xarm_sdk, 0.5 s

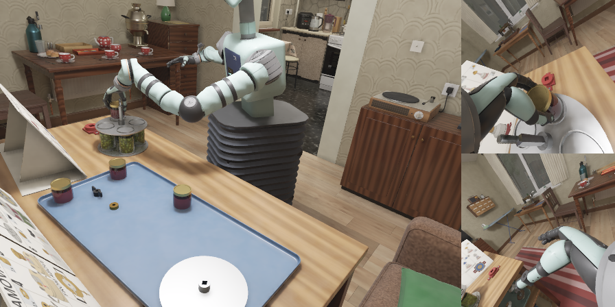R 274 -446 223, 72 63 -29, 63 -77 -11, 81, tips 13 -10 103, 18 89 104, 3 90 105. L 590 -33 146, -9 -12 -99, -80 60 0, 48, tips 12 -10 105, 18 -71 105, 4 -70 105. Base. Camera 617 1276 607, -34 -82 -45, -94 34 8
right.set_servo_cartesian([273.8, -446.1, 222.8, -159.3, -71.8, 19.5])
right.set_gripper_position(850)
right.move_thumb(12.6, -10.3, 103.3)
right.move_index(17.8, 89.0, 104.3)
right.move_middle(3.4, 89.6, 105.3)
left.set_servo_cartesian([590.2, -32.6, 145.7, 179.8, -8.6, -126.9])
left.set_gripper_position(506)
left.move_thumb(12.4, -9.6, 104.6)
left.move_index(18.1, -70.6, 105.4)
left.move_middle(3.8, -69.8, 105.5)
base.move(0.0, 0.0, 0.0)

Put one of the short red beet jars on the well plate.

right.set_servo_cartesian([273.7, -446.1, 222.8, -159.7, -71.8, 19.8])
left.set_servo_cartesian([590.1, -33.0, 137.2, 180.0, -8.3, -127.0])
left.set_gripper_position(542)
left.move_thumb(12.3, -7.6, 104.5)
left.move_index(18.0, -73.1, 105.6)
left.move_middle(3.6, -72.1, 105.5)
base.move(0.0, -0.2, 0.0)
